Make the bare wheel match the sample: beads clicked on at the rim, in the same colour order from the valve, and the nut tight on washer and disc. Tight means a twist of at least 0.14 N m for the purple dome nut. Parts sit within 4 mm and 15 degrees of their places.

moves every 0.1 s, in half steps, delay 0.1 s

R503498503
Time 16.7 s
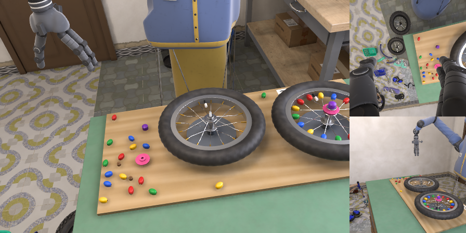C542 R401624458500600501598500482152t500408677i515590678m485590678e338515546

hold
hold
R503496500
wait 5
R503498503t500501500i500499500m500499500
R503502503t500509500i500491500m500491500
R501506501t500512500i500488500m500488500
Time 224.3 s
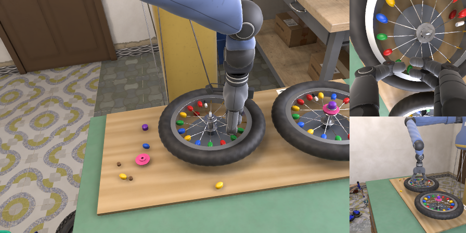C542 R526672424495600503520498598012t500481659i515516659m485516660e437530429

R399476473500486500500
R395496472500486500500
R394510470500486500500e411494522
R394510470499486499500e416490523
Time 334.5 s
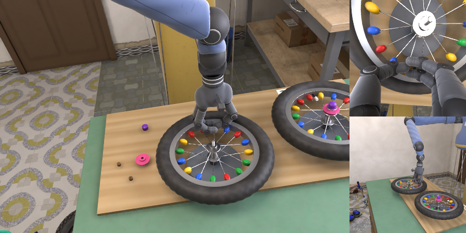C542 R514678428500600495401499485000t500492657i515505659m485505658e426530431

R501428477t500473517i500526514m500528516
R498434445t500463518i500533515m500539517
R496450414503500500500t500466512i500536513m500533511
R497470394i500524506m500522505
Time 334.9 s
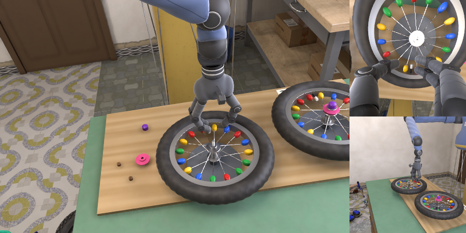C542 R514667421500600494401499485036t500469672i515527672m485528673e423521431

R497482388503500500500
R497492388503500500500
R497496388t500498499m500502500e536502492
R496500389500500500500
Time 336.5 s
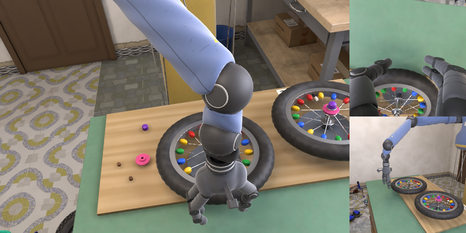C542 R512674352500600501401500485080t500448676i515550678m485550678e453532429

R503516506
R503504506
R501500510
R499498514
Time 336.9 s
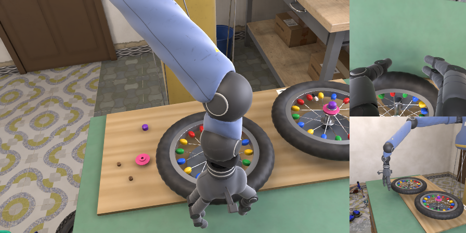C542 R512678353500600500401500485080t500448676i515550678m485550678e454535429

R502496520
R502496526
R502496531
R500498535
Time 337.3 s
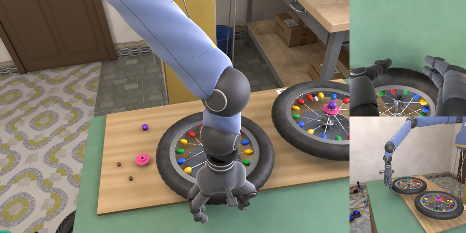C542 R512678357500600500401500485080t500448676i515550678m485550678e451534429

R501496540
R502498550
R503498562
R504496567
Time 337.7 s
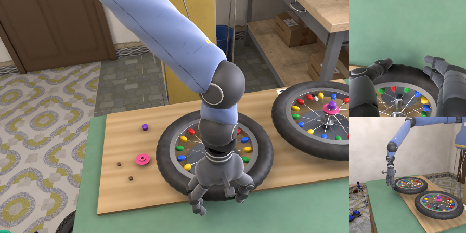C542 R512678363500600499401500485079t500449676i515550678m485553678e445532429

R504498567m500497500
R503498565t500498500
R503498562m500496499
R503496560t500497500
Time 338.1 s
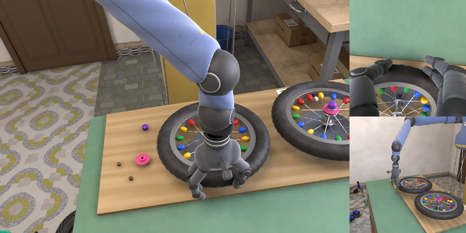C542 R512678374500600499401500485080t500449676i515550678m485552678e438530429

R503496557m500496499
R503496557t500498501m500496500
R503498554t500498501m500496500
R504498551
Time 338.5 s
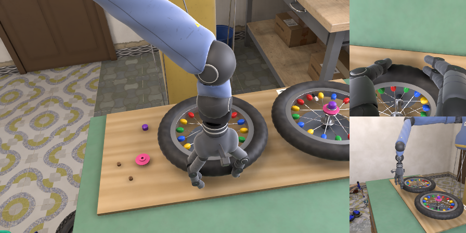C542 R512678383500600499401500485080t500448677i515550678m485552678e434529430

R502498547t500498500m500495500
R503498541
R503498535
R503498530
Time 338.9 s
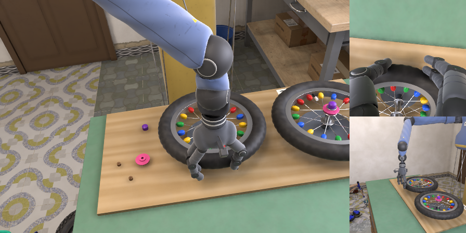C542 R512678388500600499401500485080t500448677i515550678m485551678e430529430

R502498520
R503498494e516506499
R503494473t500499499m500495499e527502497
R503468468
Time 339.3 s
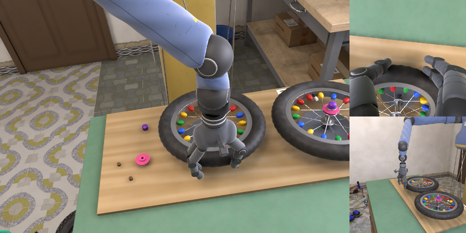C542 R512678389500600500401500485080t500447677i515550678m485549678e431529430

R501442475t500501500m500501500
R500428489m500504500
R501432499
R503454500t500501500
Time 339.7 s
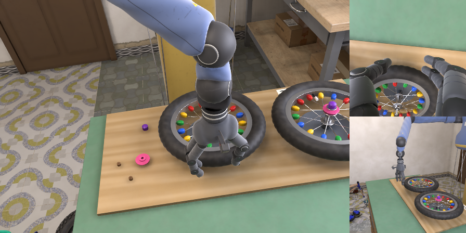C542 R512667384500600500401500485080t500447677i515550678m485549678e431523430

R501482501
hold
R501498501
R498498504500502500500t500504500i500496500m500496500
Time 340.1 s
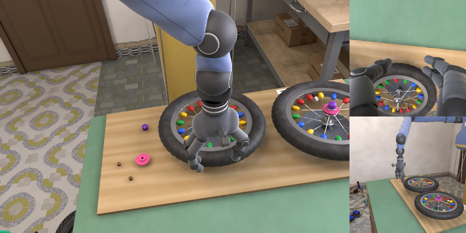C542 R512663384500600500401500485080t500448677i515550678m485550677e430520429

R484498512500506500500t500510491i500488488m500488488
R464500523500512500500t500512487i500488487m500488487
R442502532500520500500t500511484i500490485m500492488
R426504541500526500500t500504494i500497493m500496493
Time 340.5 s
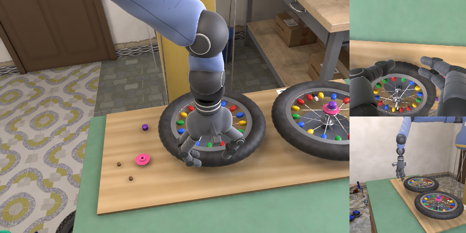C542 R507664387500600500400500491056t500459667i515538666m485538666e426520430

R413506547500532500500i500498496m500498495
R406506551500536500500t500499501m500499497e405508527
R400508554500536500500t500501499
R400508554500536500500t500502497
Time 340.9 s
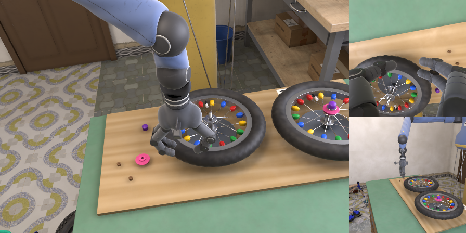C542 R488665396500600500401500515050t500462662i515534661m485535660e407521435

R400516554501536499500t500501501i500498499m500498499
R405526550503534500500t500501499i500500499m500499500
R412546546501530501500t500500498m500500501
R426562541500528500500i500501500m500501500e449534530
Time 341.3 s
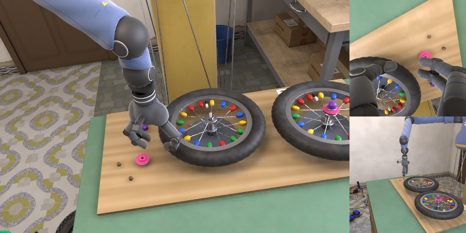C542 R467670406500600500408500539047t500464661i515534660m485534660e385524443

R442572534500522500500e467540523
R457570524500516500500
R471556516500510500500
R481540512500508500500
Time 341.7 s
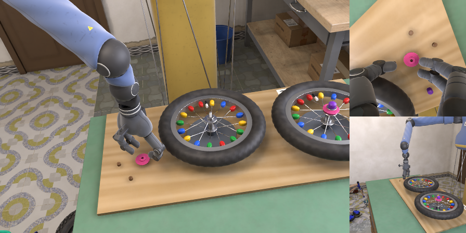C542 R455685412500600500415500552048t500464659i515534660m485535660e377531449

R491520508
hold
R500496503
hold
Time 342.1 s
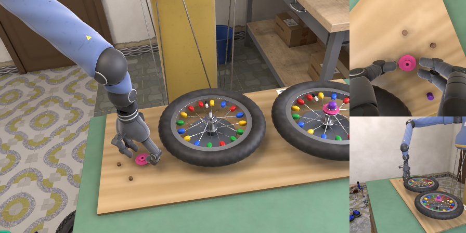C542 R453690413501600500416500555048t500464659i515534660m485535660e376535450

R501498501
R504502502499498501500
R506508503499496501500
R507510505500496500500
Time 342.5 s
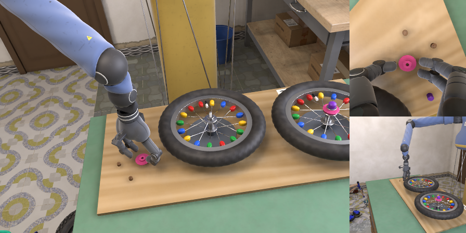C542 R453690413500600500416500554048t500464659i515534660m485535660e376535450

R506510503500496500500
R503508503
R503506503
R501504501
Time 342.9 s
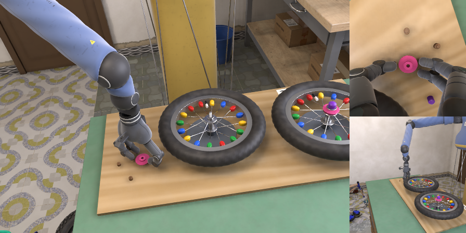C542 R454693413500600500415500552048t500464659i515534660m485535660e377537449

R501504501
hold
hold
Rt500504500i500496500m500496500
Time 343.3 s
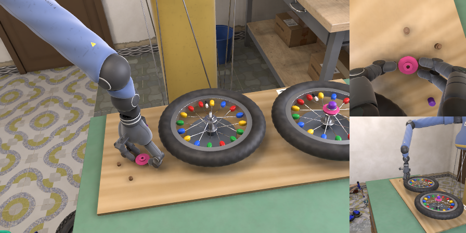C542 R454694413500600500414500552048t500464659i515534660m485535660e378538449

Rt500505500i500495500m500495500
Ri500495500
Rt500506499i500495500m500495500
Ri500495500m500495500
Rt500499500i500501500m500495500
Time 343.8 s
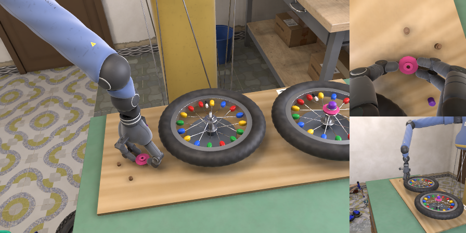C542 R454694413500600500415500552038t500469659i515529660m485529660e378538449

Rt500499500i500499500m500501500
Rt500502499i500498499m500500499
Ri500497499
Rt500504499m500498499
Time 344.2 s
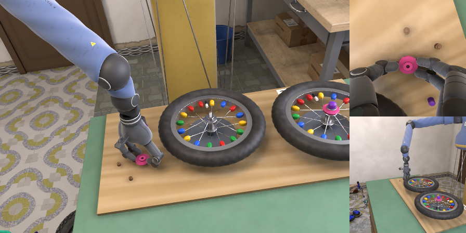C542 R454694413500600500415500552036t500469658i515528660m485528660e378537449

Rm500498500
hold
Ri500497499
R501496501
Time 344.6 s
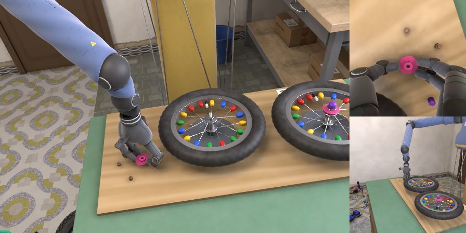C542 R454694413500600500414500552035t500471658i515528660m485527660e378537449

R503486503
R506472503i500497499
R510452505m500498499
R515436508
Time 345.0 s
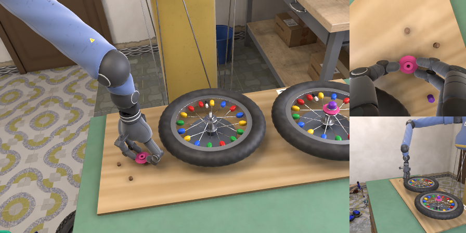C542 R454691413500600500415500552034t500471658i515528660m485527660e377536449

R529424514e499460496
R546420520
R568432527
R585448533
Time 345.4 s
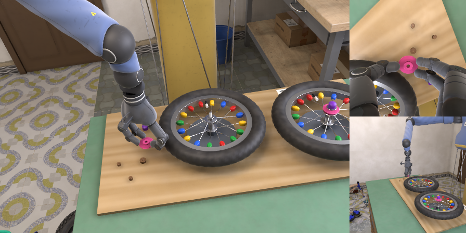C542 R461675416501600499415501552034t500471658i515528660m485526659e376528449

R596464536
R600474538e569496463
R600480541
R600480541
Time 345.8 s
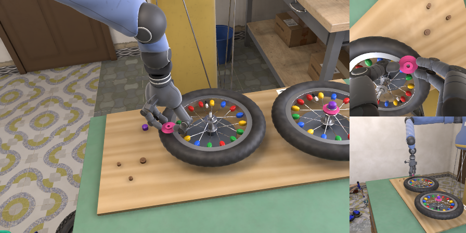C542 R481668424500600500415500552034t500471658i515528660m485526659e388526442

R599482542
R596480539
R586484535e575504475
R574490530e563504480
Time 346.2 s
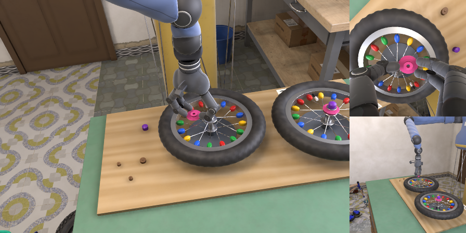C542 R501665432500600500415500552034t500471658i515528660m485526659e404527436

R557500524e547508486
R540506517501500499500
R521506511
hold
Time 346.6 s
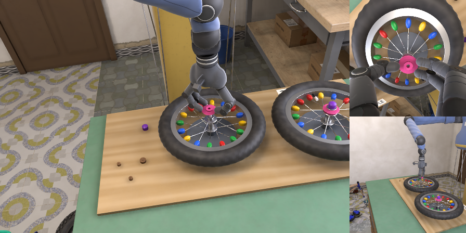C542 R512666436500600500415500552034t500471658i515528660m485526659e415528433

hold
R501498501
hold
R501502501
R500504503
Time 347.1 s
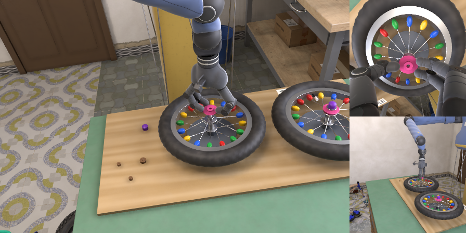C542 R512666436500600501415500552034t500471658i515528660m485526659e416529433

R500506503
R500504503
R500506503
R501508501
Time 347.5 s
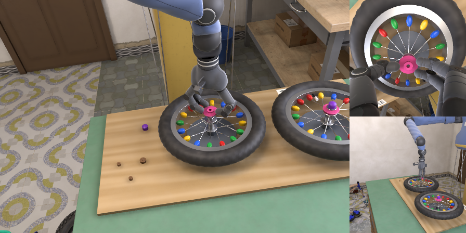C542 R512667436500600501415500552034t500471658i515528660m485526659e416530433

R501510501
R501510501
R501510501
R501510501
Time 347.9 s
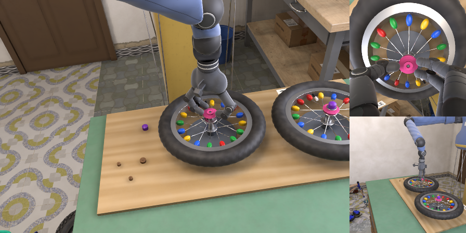C542 R512670436500600501415500552034t500471658i515528660m485526659e416532433

R501510501
R501510501
R501506501
hold
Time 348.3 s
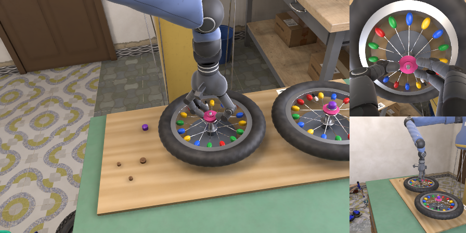C542 R512672436500600501414500552034t500471658i515528660m485526659e417533433

hold
Ri500498500
Rt500501500i500499500m500499500
Rt500499500i500501500m500501500
Rt500497500i500502500m500502500
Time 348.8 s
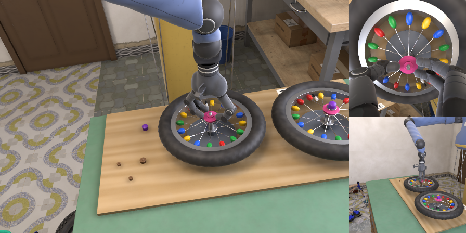C542 R512673436500600501415500552034t500471658i515528660m485526659e417534433

Rt500496500i500504500m500504500
Rt500495500i500505500m500505500
Rt500496500i500505500m500506500
Rt500497500
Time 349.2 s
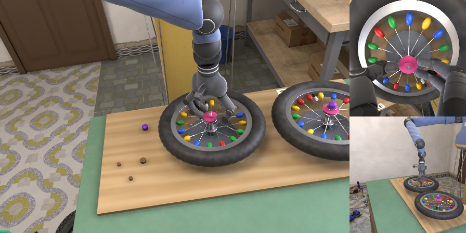C542 R512673436500600501415500552041t500467658i515531660m485530660e417534433

hold
hold
R508480506
R519462512t500503500i500496500m500496500
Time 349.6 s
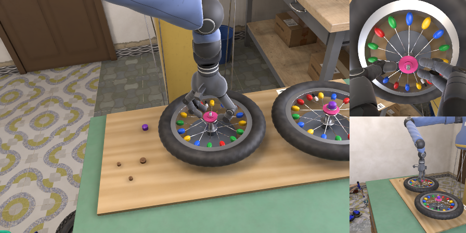C542 R512673436500600501415500552047t500464658i515534660m485534660e417534433

R542456522t500504500i500495500
R562464532499498501500i500495500m500496500
R585478542t500506500i500495500m500496500e581500485
R599492548i500496500m500496500e598508486
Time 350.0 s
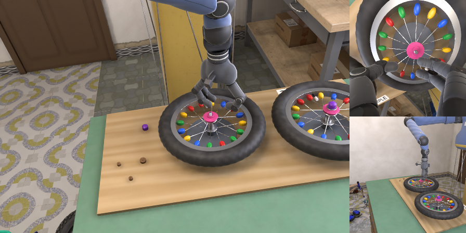C542 R521665441501600500414501551039t500468658i515530660m485530660e423531431

R604504551t500501500i500499500m500500501e604514489
R604506551500498500500t500501500i500499500m500499500e604522494
R603506552t500498500e602522498
R603506552500498500500t500501500i500498500m500498500
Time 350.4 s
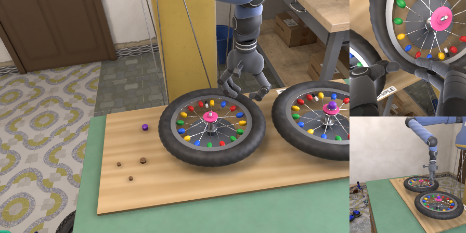C542 R543666452500600500414500551034t500471658i515527660m485528660e445533429

R603506552t500502500i500499500m500498500
R604504551500498500500i500499500m500499500
R604504551t500499500
R603506552t500501500i500499500m500499500
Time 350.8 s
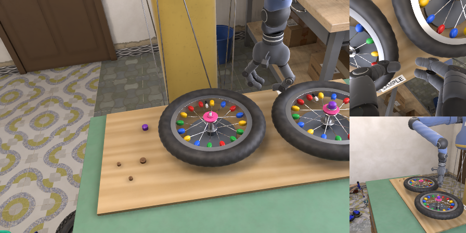C542 R564667462500600500413500550031t500473658i515526660m485526660e468538431

R603508552499498499500t500501500i500500501
R603506552t500501500
R603506552e601512532
R603508552500498500500e603512538
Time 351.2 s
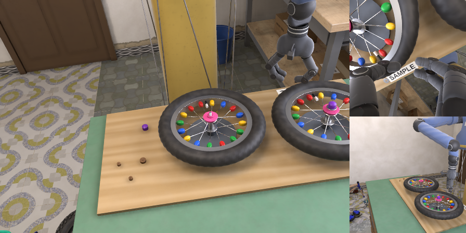C542 R585669473500600500413500549030t500473658i515526660m485526660e489542436

R603512552
R600520549
R594536546
R585552542499498499500
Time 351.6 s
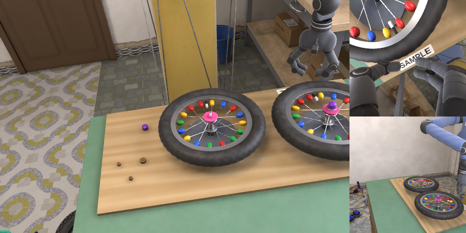C542 R606673483499600501412499548030t500473658i515526661m485525660e511546446

R569562537
R554560529
R537548520
R526534514
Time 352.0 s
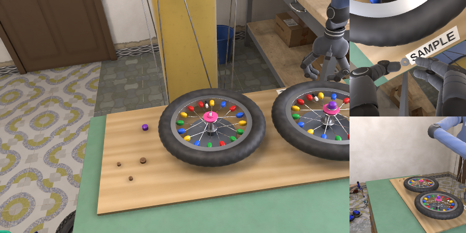C542 R620686491499600501412499547030t500473658i515526661m485525660e526555457

R512518508
R503506503
hold
hold
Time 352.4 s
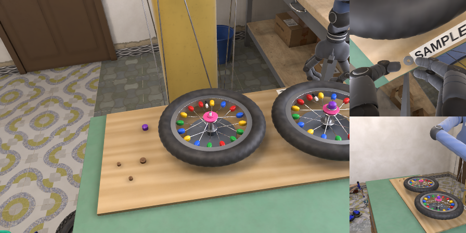C542 R623689492500600500412500547030t500473658i515526661m485525660e530558461

hold
hold
R497498503
R496498501
hold
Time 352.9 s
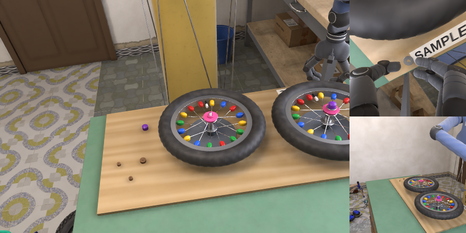C542 R623689492500600500412500547030t500473658i515526661m485525660e529558461

hold
hold
R501506501500496500500
R501514501500494500500
R501518501
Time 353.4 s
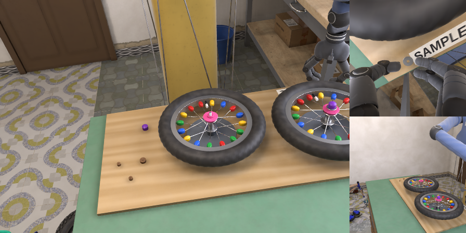C542 R623690492500600500411500546030t500473658i515526661m485525660e529558461

R501516501500496500500
R500514500
R499512501e494524505
R499512501e488532505
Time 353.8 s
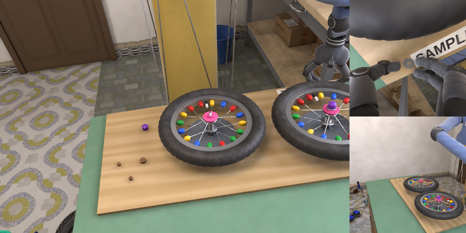C542 R623694492500600501410499544030t500473658i515526661m485525660e530560462

R499510501e488532505
hold
R499502501
hold
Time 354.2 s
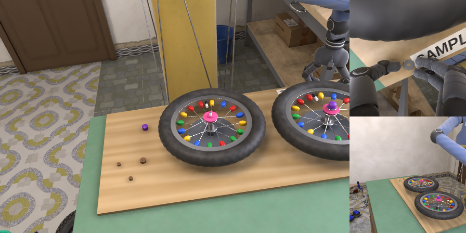C542 R623696492500600501410499544030t500473658i515526660m485525660e529565463

Rt500504500i500495500m500496500
hold
Rt500504500m500495500
Rt500503500i500495500m500495500
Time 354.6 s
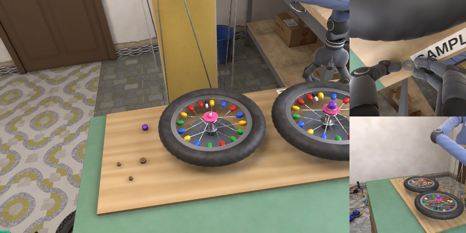C542 R623696492500600500410500544024t500476658i515522660m485522660e529565463

Rt500503500
Rt500503500i500495500m500495500
Rt500504500i500495500m500496500
Rt500500499i500499500m500499500
Rt500502498i500499499m500499499
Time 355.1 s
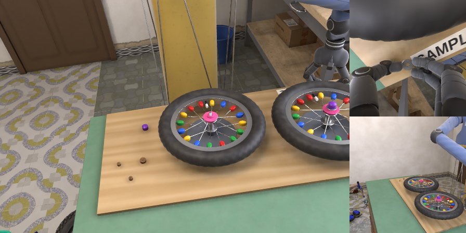C542 R623695492500600500410500544019t500477659i515519660m485518660e528565463

Rt500504497i500497498m500497498
hold
Rt500506499i500496499m500496499
hold
Rt500505498
hold
R497496500
R494482500
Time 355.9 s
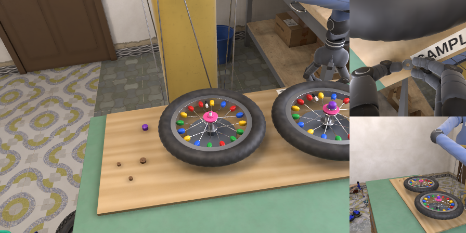C542 R623696492500600500410500544019t500477659i515519660m485518660e528565463

R489464497
R479448492
R464434484
R449424477500500500500
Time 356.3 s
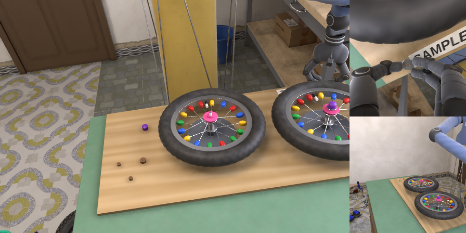C542 R621689491500600500410500544018t500477659i515519660m485518660e526562460

R436424472
R423434467
R415448461e427444447
R406466457e426432449
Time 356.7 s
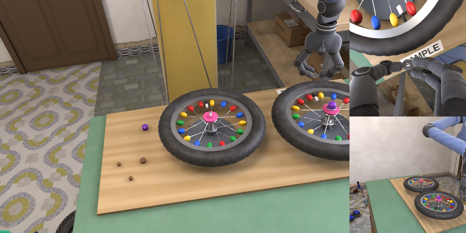C542 R611676485501600500410501544018t500477659i515519660m485518660e513552449

R403478454e417448454
R401486455e405472459
R401488455
R401490455
